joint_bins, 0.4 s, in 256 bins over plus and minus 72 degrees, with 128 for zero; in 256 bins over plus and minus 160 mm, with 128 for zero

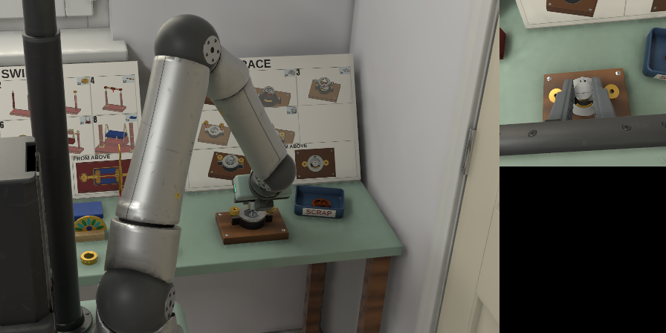R joints -64 28 -21 125 104 39 45, 328 451 80, 1 71 -70, 100 -1 0, 21. Torso joints 399. Camera -40 -990 995, 21 85 -49, 98 -22 4

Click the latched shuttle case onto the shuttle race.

126 132 126 128 131 131 124 0 128
